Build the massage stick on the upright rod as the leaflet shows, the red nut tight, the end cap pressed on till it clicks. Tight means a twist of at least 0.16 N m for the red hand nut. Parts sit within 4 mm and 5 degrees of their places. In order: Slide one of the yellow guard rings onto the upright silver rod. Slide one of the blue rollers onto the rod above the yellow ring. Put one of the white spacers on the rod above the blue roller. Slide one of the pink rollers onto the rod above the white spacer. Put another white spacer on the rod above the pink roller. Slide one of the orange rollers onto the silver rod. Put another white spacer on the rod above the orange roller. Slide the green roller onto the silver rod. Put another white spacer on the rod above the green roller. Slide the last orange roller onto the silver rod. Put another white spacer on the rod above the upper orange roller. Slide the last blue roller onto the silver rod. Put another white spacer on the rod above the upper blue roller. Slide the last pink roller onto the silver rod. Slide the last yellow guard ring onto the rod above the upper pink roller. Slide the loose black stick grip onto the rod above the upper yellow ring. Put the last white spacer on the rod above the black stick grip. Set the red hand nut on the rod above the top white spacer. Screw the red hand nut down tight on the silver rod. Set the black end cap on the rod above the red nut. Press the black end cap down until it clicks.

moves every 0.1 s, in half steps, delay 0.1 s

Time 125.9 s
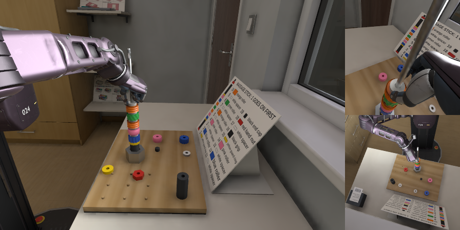C524 R472556400480592534587500550014t513520604i513557605m505537557r492534551l482534546e445511308

hold
Ri500503500m500500502r500500502l500500501
Rt500498500i500502500m500500504
R503496495m500500504r500500503
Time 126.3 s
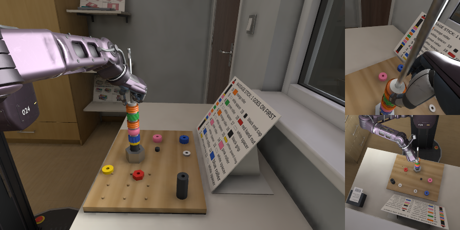C524 R472556400480592534587500550020t513516604i512562605m505536558r492534551l482534547e445510308

R511490481m500500503l500500501
R526488467500502500500t500492500i500508500m500500502r500500502l500500501
R544492455500504500500l500500501
R561512465502506501500r500500501l500500501
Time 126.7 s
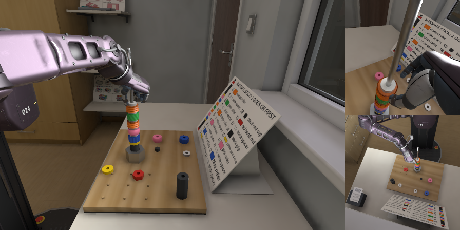C524 R476554396480592534587500549026t513513604i512566605m505536562r492534554l482534548e443511305

R579536485503508502500r500500501l500500501
R588558511505512503500l500500501
R586570531505514503500e545524547
R578574545504516501500e551524560
